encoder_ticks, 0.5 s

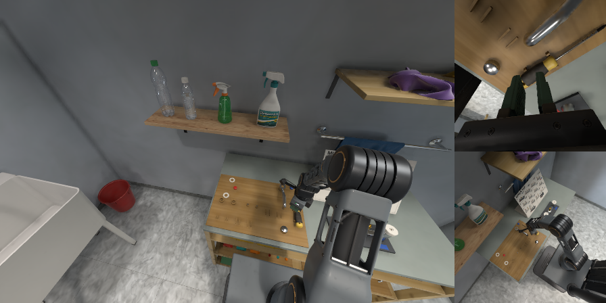R joints 9 34 118 -1 29 -70, 451 -65 111, -1 -1 -100, 88 -47 0, 20. Torso joints 554. Base. Camera 21 184 808, 72 16 -68, 21 -98 0
2152,2433,3387,2033,2374,1256,20,554,0,0,2048

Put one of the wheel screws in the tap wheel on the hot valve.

1958,2471,3371,2052,2351,1159,20,554,0,0,2048
